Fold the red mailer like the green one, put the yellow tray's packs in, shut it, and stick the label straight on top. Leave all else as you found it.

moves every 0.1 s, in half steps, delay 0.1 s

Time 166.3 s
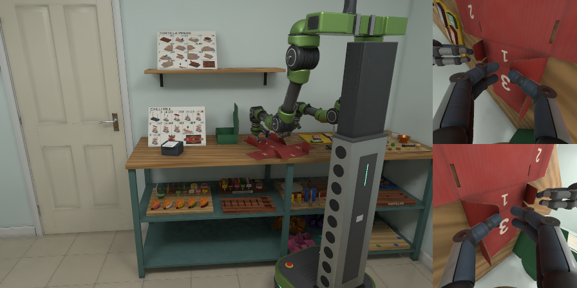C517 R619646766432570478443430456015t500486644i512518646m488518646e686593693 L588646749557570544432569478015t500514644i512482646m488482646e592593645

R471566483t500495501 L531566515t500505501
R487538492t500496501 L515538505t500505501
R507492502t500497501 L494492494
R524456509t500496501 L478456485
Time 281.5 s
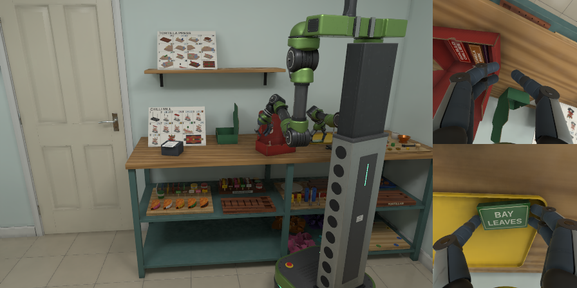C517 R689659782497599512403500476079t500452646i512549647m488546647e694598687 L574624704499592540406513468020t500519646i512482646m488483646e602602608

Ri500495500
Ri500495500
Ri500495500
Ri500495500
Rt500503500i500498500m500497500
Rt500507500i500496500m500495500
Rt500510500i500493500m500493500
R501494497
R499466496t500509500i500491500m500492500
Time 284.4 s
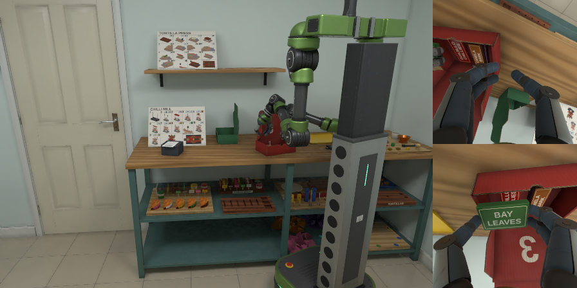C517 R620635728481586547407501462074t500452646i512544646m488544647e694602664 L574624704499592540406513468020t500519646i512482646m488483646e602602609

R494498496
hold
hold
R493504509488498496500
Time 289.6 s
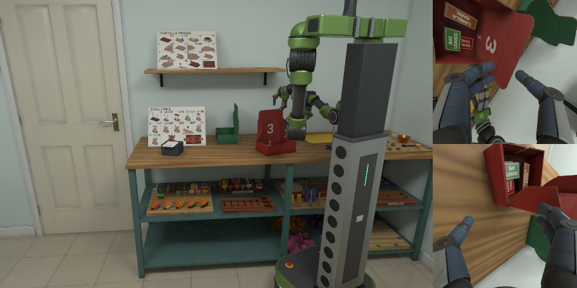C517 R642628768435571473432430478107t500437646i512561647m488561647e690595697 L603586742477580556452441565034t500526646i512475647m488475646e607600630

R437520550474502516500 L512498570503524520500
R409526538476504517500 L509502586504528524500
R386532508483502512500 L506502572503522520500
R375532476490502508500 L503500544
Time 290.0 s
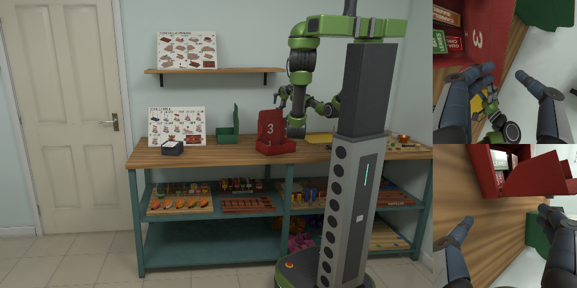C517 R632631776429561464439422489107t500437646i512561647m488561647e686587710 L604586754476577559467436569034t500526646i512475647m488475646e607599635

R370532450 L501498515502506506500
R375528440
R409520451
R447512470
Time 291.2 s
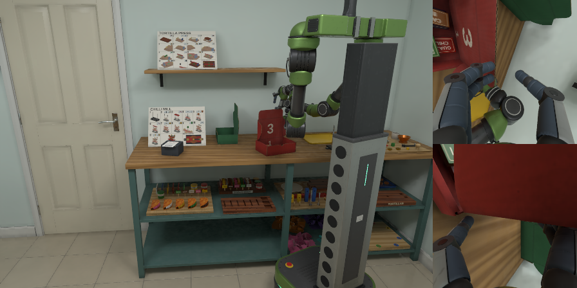C517 R608637767428558462440420491107t500437646i512561647m488561647e676585709 L604586757476575561472434570034t500526646i512475647m488475646e607599637

hold
hold
R505498485500502500500 L501526496
R509498478497502499500 L500552494
R509498478 L502572493
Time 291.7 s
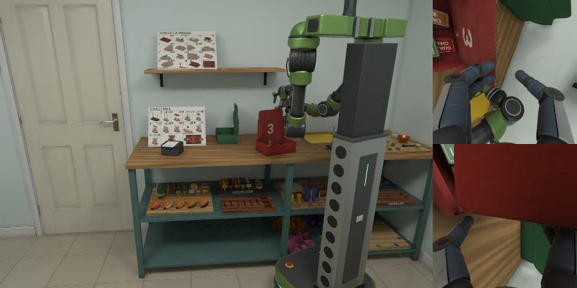C517 R608637767428558463440420491107t500437646i512561647m488561647e677586709 L604587757476575561472434570034t500526646i512475647m488475646e607599637

L502570493
L502552493
hold
hold
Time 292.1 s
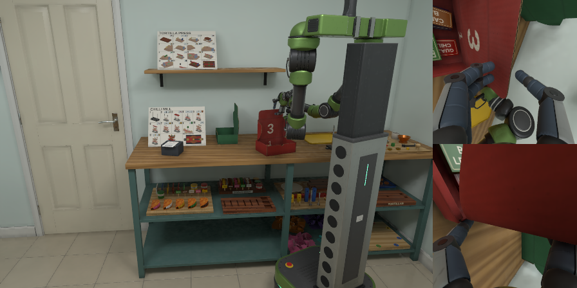C517 R609637765428558463440421493107t500437646i512561647m488561647e678587707 L604597757476575561472434570034t500526646i512475647m488475646e606600632

Lt500496500i500504500m500504500
Lt500495500i500505500
Lt500495500m500504500
Lt500495500i500505500m500504500
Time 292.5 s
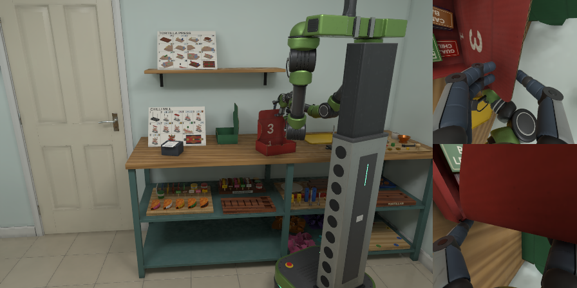C517 R609637765428558462440421493107t500437646i512561647m488561647e678587707 L605599757476575561472434570029t500523646i512478647m488477646e606600631

Lt500495500i500505500m500504500
Lt500495500i500505500m500504500
Lt500495500i500505500m500504500
Lt500495500i500505500m500504500
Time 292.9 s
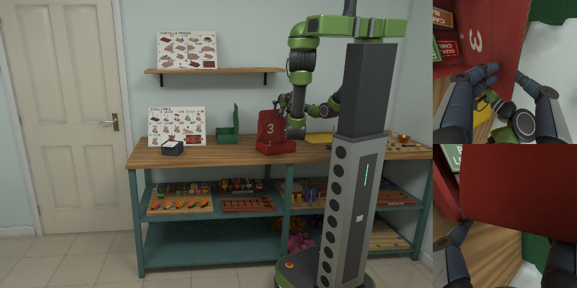C517 R609637765428558462440421493107t500437646i512561647m488561647e678587707 L605599757476575561472434570019t500518646i512483647m488481646e606600631

Lt500495500i500505500m500504500
Lt500495500i500505500m500504500
Lt500500499i500501500m500504501
Lt500500499i500500499m500504500
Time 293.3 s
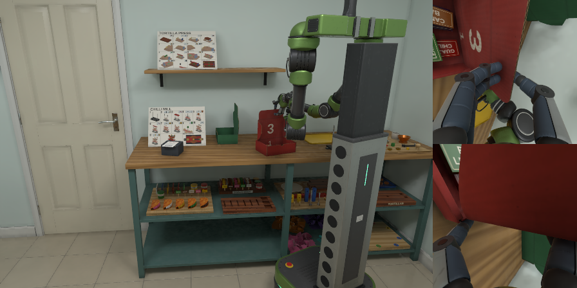C517 R609637765428558462440421493107t500437646i512561647m488561647e678587707 L605599756476575561472434570009t500513646i512487647m488486646e606600631

Lm500502500
Lt500486495i500510496m500508496
Lt500475488i500519492m500516492
Lt500469481i500525488m500524487
L501498497503500501500t500473483i500525487
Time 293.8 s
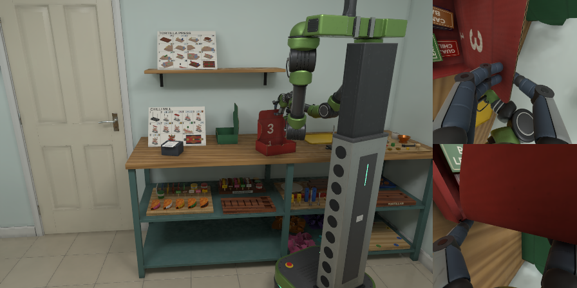C517 R609637765428558462440421493107t500437646i512561647m488561647e678587707 L605599756476576561472435570004t500509644i512489646m488488646e606600631

R501498496 L502498493510500503500t500475484i500525487
R500500494503500501500 L505498485517500507500t500476485
L508500480524500509500
R500500494503498501500 L507502477529500511500
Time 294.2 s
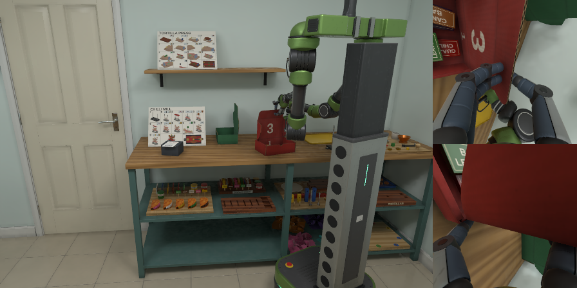C517 R609637765428558463440420492107t500437646i512561647m488561647e678587707 L605599756475574563473433569001t500507643i512490646m488489646e606601630

R500498494503498501500t500499500 L508504474536500513500
L508508470542500517500
L510512469546500518500
R501500496 L512516468549500519500
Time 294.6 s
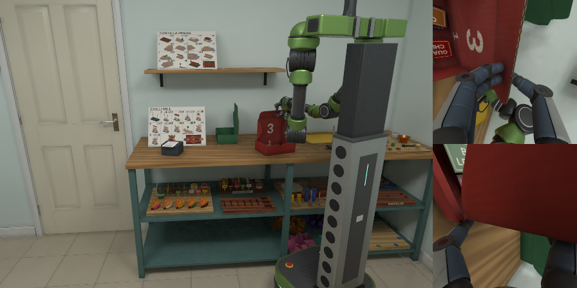C517 R609637764428558463440420490107t500437646i512561647m488561647e678588706 L606600753471561573477421557001t500507643i512490646m488489646e604602621

R502498495503498501500 L513522470544502516500
R502498495 L515526469537502515500
R501498496503498501500 L514532472522502507500t500477486m500523488
Rt500499499 L512540475507500502500t500482490i500518491m500517492
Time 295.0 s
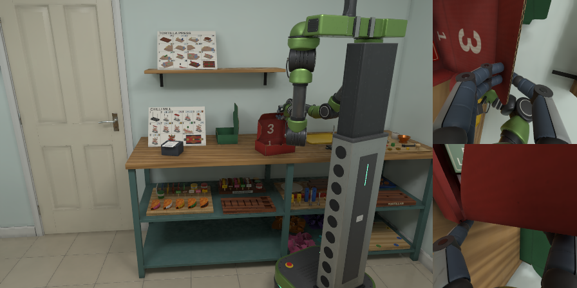C517 R609637764428558463441420489107t500437646i512561647m488561647e678588705 L607602748467540585485409538000t500507643i512491645m488490645e602602612

R501498497503498501500 L510550480492500496500t500494498i500506498m500505498
L509558482483500493500t500502501i500498501m500498501
L506560487478500493500t500504501i500497500m500496500
R501498497503498501500 L506558492478500493500t500501500i500499500m500498500
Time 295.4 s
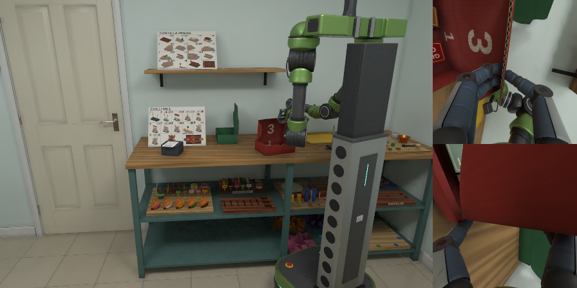C517 R609637763428559463441420487108t500436645i512561647m488561647e678588705 L609608745467540586485408537000t500507643i512491646m488491645e601602609

R502498495505496502500 L504554492480500492500t500500499i500498500m500498500
R503498490511492502500 L507550489480500492500t500501499i500495500m500495500
R504500486518488504500t500500501 L512546475483500493500t500510501i500487500m500487501
R504500482525484504500 L517542458485500495500t500504500i500492499m500491500
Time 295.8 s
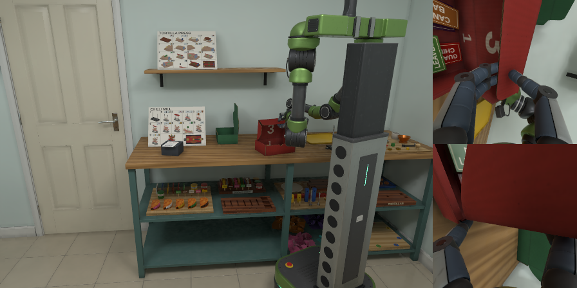C517 R609637763428559463443420484108t500436645i512561647m488561647e679589704 L610616743469549581482413545013t500517645i512487647m488486646e601602609

R507502478530478507500t500501501 L524542441489500498500t500510500i500487500m500488500
R507502477534476507500 L525538432490500497500t500508499i500493500m500494500
R505502479527480505500 L521532444t500507500i500496501
L511520464
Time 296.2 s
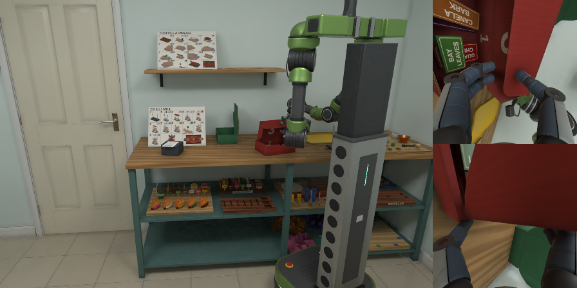C517 R610637761430562465447421468108t500437646i512563646m488561647e681592699 L613622736470554578480416550038t500529645i512474646m488474646e598602604

R503500490
Ri500498501 Lt500499500
Ri500497501 Lt500498501
Lt500497501
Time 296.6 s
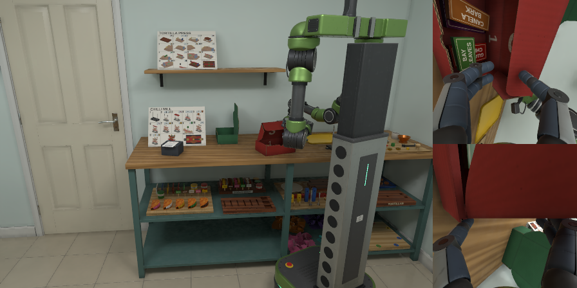C517 R611637759431563466450423460108t500437646i512564646m488561647e682594696 L615624731470555578480417552042t500532645i512474647m488473646e597602601

Ri500496501 Lt500496501
Lt500495500
Ri500496501
Ri500496501 Lt500495499
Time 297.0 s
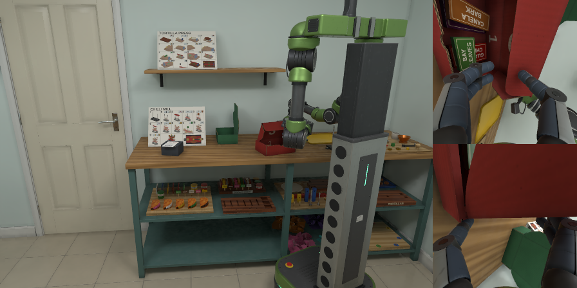C517 R611637759431563465450423460108t500437646i512563646m488561647e682594696 L615624731470555578480417552040t500531646i512474647m488473646e597602601

Ri500495501 L499504498t500498499i500497499m500497500
R504502492511492502500 L506518481496498499500t500499499
R505504485523482505500 L513538459i500497500
R509506478534474507500 L521558444495498498500t500503500i500496500m500497500
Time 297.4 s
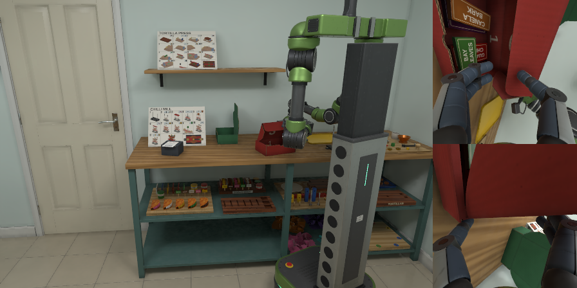C517 R611638759431564466451424457108t500437646i512563646m488561647e682594695 L615625730470556578480417552041t500530645i512472646m488471646e597602601

R512508475538468506500i500495501 L522570441t500503500
R514508474539466508500i500495501 L518574449t500503500
R515510476539466508500 L513574459t500502500
R515512478539466510500 L509570471
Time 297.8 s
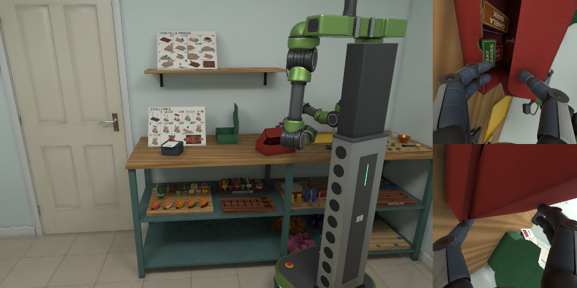C517 R612639756434568467462433437107t500437646i512561647m488561647e685597689 L618635722470557577479418553047t500532645i512468646m488469646e594601598

R516514480539466508500 L507566478t500502501
R519514481539466508500i500498500 L505558483
R519516481537464508500 L505552485t500503501
R519516483537464508500i500499500 L507534478t500504501
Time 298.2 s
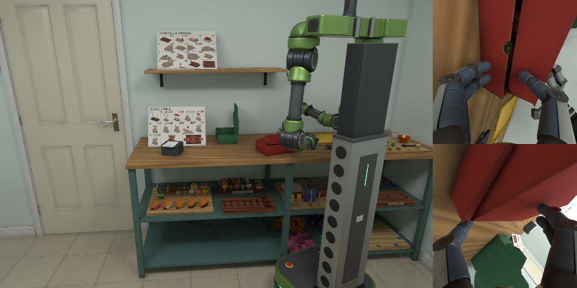C517 R615641753436571470477446419107t500437646i512560647m488561647e689599682 L620645718471557577479418553046t500531645i512468646m488469646e593601599

R520516485535466509500 L511512464
R521516486535466509500 L504484446499494492500t500505501
R519516489533466510500 L489460427500486481500t500500501i500502500m500502500
R518516492533466510500i500499501 L472446425500478470500t500488500i500510500m500510500
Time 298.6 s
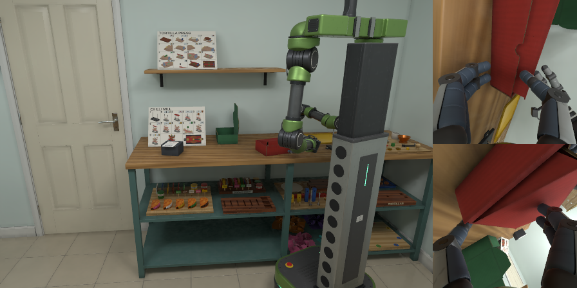C517 R618643751438573471496460408107t500437646i512561647m488561647e692601676 L621647713471558576477418553049t500535646i512468646m488469646e591601598

R517516494532468508500 L460444429501472466500i500512500m500511500
R517514494528470507500 L453448444500470464500t500493499i500504500m500504500
R514512497525474506500i500499500 L453454457500468464500t500488496i500508498m500508498
R512508498 L451458470502468463500t500496499i500504500m500504500
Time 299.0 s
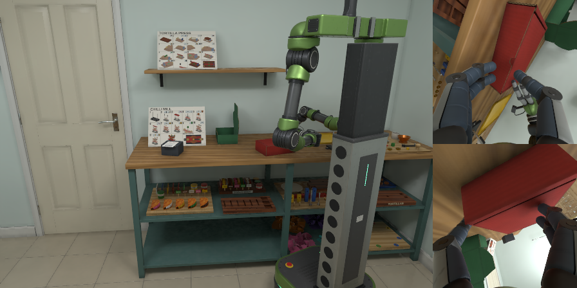C517 R620645750440575472513475404107t500437646i512562647m488561647e695601672 L615639702471563573456424548029t500523646i512477646m488477646e583598591

L452462477502468463500t500490497i500508498m500507498
R503490501500502500500 L451464481502466463500t500502502i500499501m500499501
R495472504490512497500 L449466482503466465500t500497500i500502500m500502500
R487450507483520495500i500495501 L450464484503466465500t500504502i500498502m500499502
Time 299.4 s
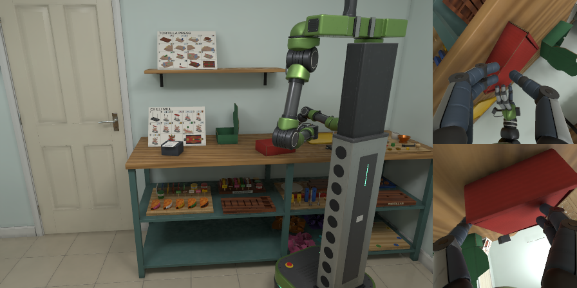C517 R621645751440576473517479404108t500437646i512563646m488561647e696602671 L607633698472568568434435538018t500517644i512482646m488482645e582597586

R482438508479526495500i500499500 L449464482503468465500t500503501i500499501
R486448507482522496500i500501500 L449464482502468463500
L451466481501468466500
L463474485501474472500
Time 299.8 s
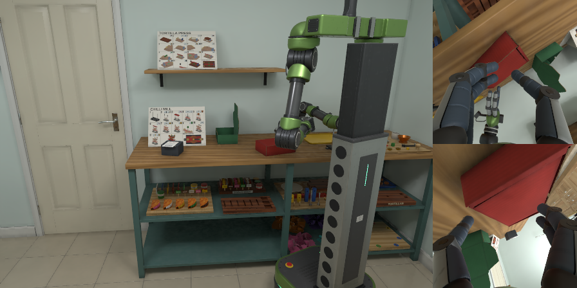C517 R619637752439574473505469405107t500437646i512561647m488561647e694601674 L599628696475572564417449524022t500520645i512481647m488481647e584596582

L478484491
hold
hold
hold
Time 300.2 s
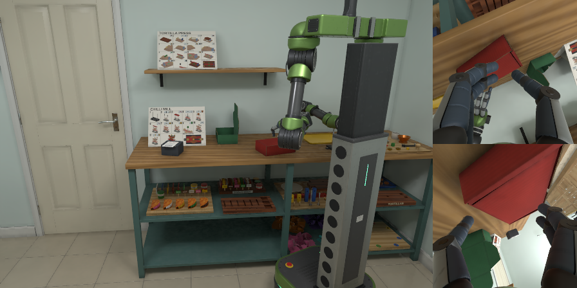C517 R618636752439574472504468405107t500437646i512562647m488561647e693601675 L595625695476575562411458516022t500520646i512481647m488481647e586595580

hold
hold
L502500499
L503500501
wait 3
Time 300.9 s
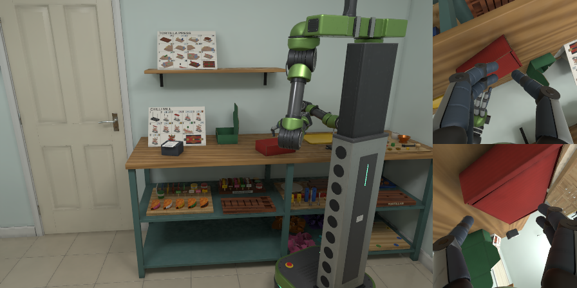C517 R618636752439574472504468405107t500437646i512562647m488561647e693601675 L595626695476575562411458516022t500520646i512481647m488481647e586595580

R512492492498520488500 L454496491504480482500
R522484484498540477500 L409494481508460461500
R531476479497558467500 L369492470511446445500
R534472477496566463500 L355492462513440440500
R536474481493568462500 L351494457512442445500
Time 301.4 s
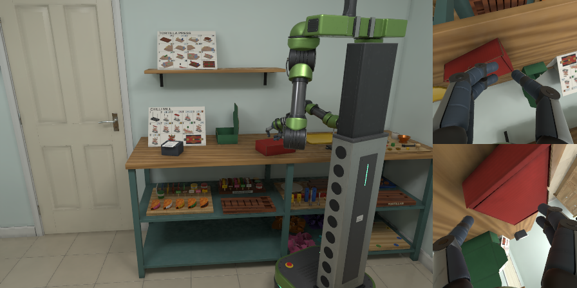C517 R621635751442579481486467407107t500437646i512562647m488561647e694601672 L585625693478577561404472501022t500520646i512481647m488481647e593595576

R540480486489568462500t500495500i500505500m500506500 L351496455512446449500
R545490497478562461500t500490500i500510500m500511500 L350500453511450452500
R551500507467556461500 L349502451510452456500
R557514518453548463500 L351506448511454458500
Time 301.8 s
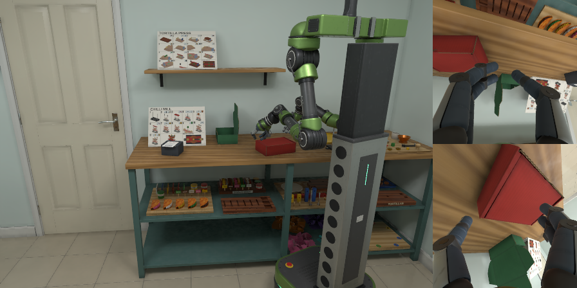C517 R627632749455589495448469420117t500432646i512567647m488567647e693601672 L562625687484579560404501472022t500520646i512481647m488481647e612595577

R559524524446538468500 L352506446510458461500
R545520520457526479500 L351508444508460461500
L352506441508460463500
R513502502 L354506439506462464500
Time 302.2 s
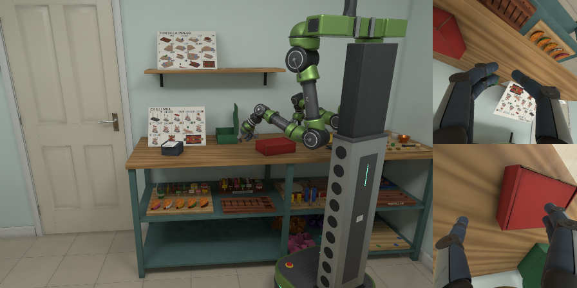C517 R636635752469593481426463443126t500427646i512572647m488572647e686599683 L539626679488579560416524452022t500520646i512481647m488481647e619599594

R506498498497502497500 L353506437506462464500
L353506437507464466500
R501498497 L354506439507464466500
L356504440505464466500
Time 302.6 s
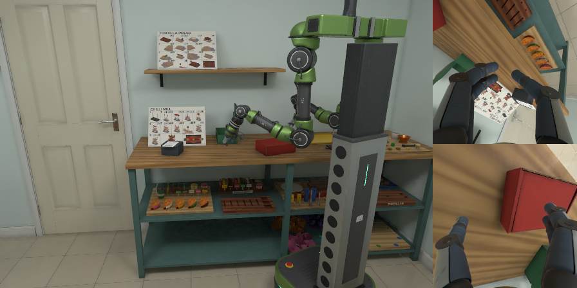C517 R637635752470593477424462447126t500427646i512572647m488572647e686598685 L516628670491578562434542438022t500520646i512481647m488481647e606602610

L356504440505464466500
L357502438505466466500
L357502438506466468500
L359500435506468468500
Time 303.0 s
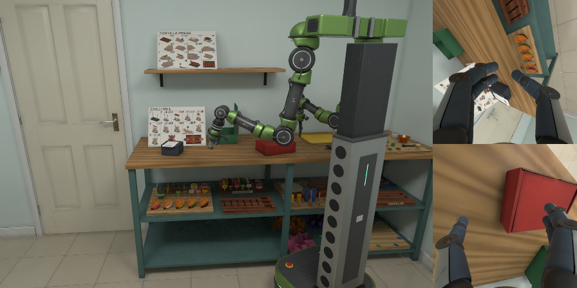C517 R637635752470593477424463447126t500427646i512572647m488572647e686598685 L494629661494577563455555429022t500520646i512481647m488481647e585601616

L359502435505468471500
L359500435505468471500
L359500437505468471500
L359500437505468471500
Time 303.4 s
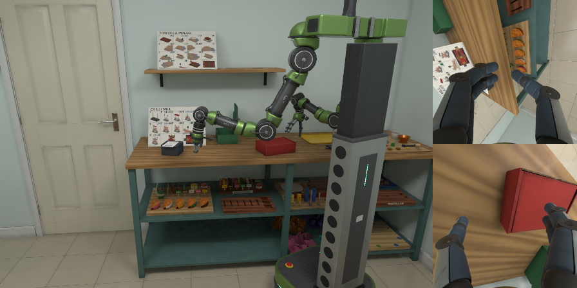C517 R637635752470593477424463447126t500427646i512572647m488572647e686598685 L471630652496576565478563425022t500520646i512481647m488481647e561593617

L369500440505470471500
L406498455504478480500
L448498474
hold
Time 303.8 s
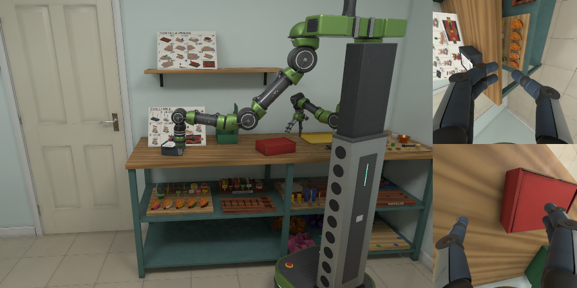C517 R637635752470593477424463447126t500427646i512572647m488572647e686598685 L450630643498574567500567426022t500520646i512481647m488481647e538577614

L499498496
hold
hold
hold
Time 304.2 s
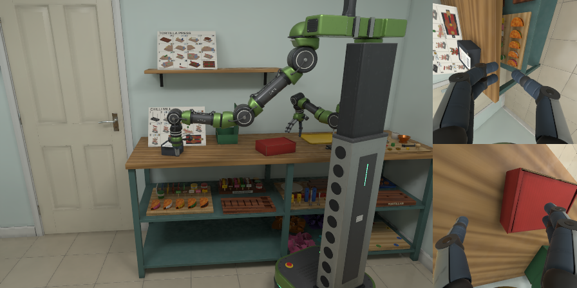C517 R637635752470593477424463447126t500427646i512572647m488572647e686598685 L448630641497574567503567426022t500520646i512481647m488481647e535575614

hold
L504496499
L506496500
hold
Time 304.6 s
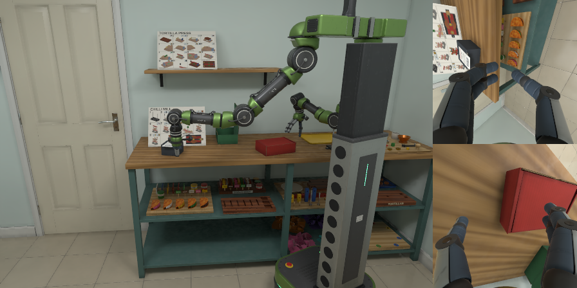C517 R637635752471593477424463447126t500427646i512572647m488572647e686598685 L447630641497574567503567426022t500520646i512481647m488481647e535574614

hold
hold
hold
B502503497
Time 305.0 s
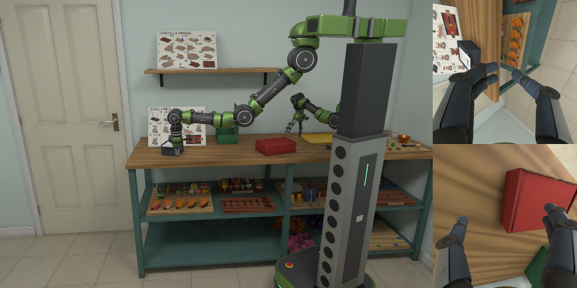C517 R637635752470593477424463447126t500427646i512572647m488572647e686598685 L448630641497574567503567426022t500520646i512481647m488481647e535575614

B506512488
B512525474
L496502499499500498500 B519538461
B524547452
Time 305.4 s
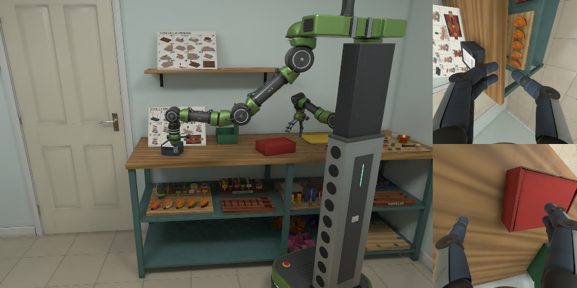C517 R638635753469593479422462451126t500427646i512572647m488572647e683598684 L443629651500574567499567426022t500520646i512481647m488481647e530575618

B527551448
B527551447
B525547451
B520539459
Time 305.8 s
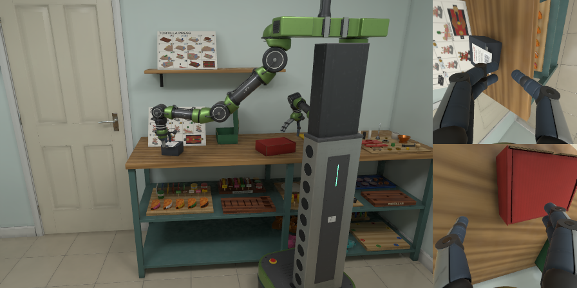C517 R632635756467593483415463463126t500427646i512572647m488572647e669598681 L424631685511574566489567427022t500520646i512481647m488481647e508574638

B514527471
B507513485
hold
L509492495
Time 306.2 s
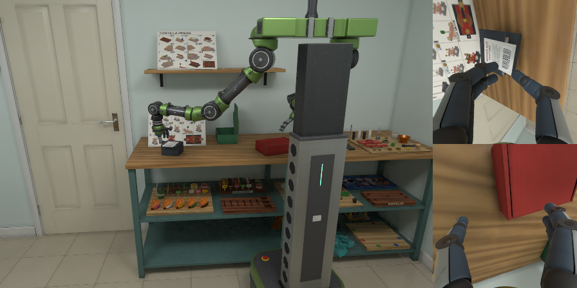C517 R631636758466593486412463469126t500427646i512572647m488572647e661598680 L419630702516575565483567427022t500520646i512481647m488481647e498575652

hold
hold
hold
hold
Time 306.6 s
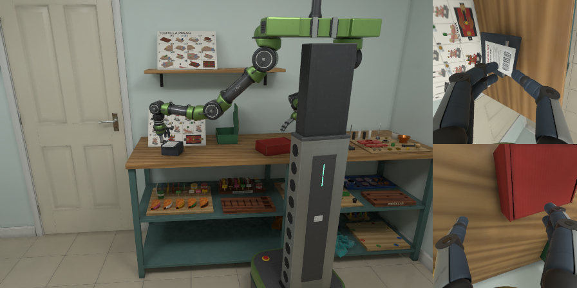C517 R633635758465593486413463469126t500427646i512572647m488572647e661598680 L421629701516574565483567428022t500520646i512481647m488481647e498575652

hold
hold
hold
L504520499514500497500
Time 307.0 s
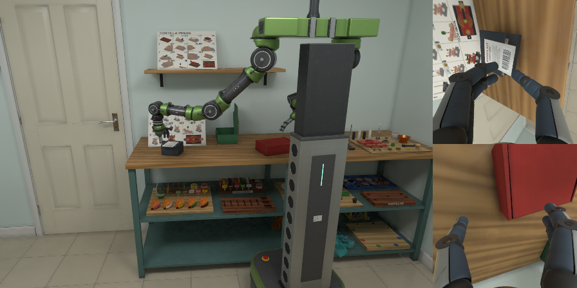C517 R632635758466593486413463469126t500427646i512572647m488572647e661598680 L420630701516574565483567427022t500520646i512481647m488481647e497575652

L501546504528502495500
L499568509539502491500
L500572511541502490500
L504558518532500493500
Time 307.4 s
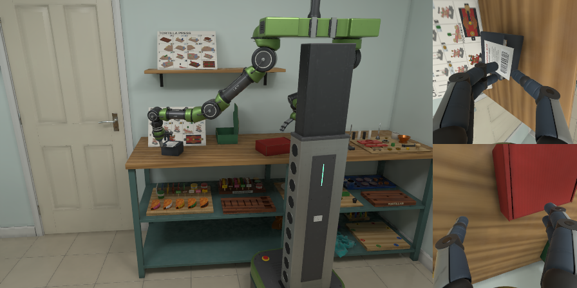C517 R632635758465593486413463469126t500427646i512572647m488572647e661598680 L420637702519564574485577437022t500520646i512481647m488481647e496573650

L509538525520500497500
L514522533
L514512535504500501500
L511506526
